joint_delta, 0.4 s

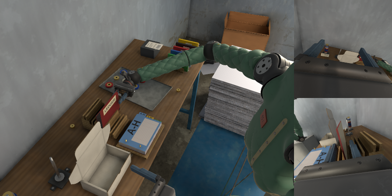R joints 32 64 -47 92 -13 48 -105, 781 -382 127, 37 93 0, 93 -37 0, 40. L joints 27 29 17 141 -122 78 13, 629 321 508, 88 -48 -7, -47 -88 12, 110. Torso joints 721. Base. Camera 543 626 1116, 5 -72 -69, -100 -6 -1

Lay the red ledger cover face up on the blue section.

R499500500499500501500460 L500500500499500500499500 B500500500
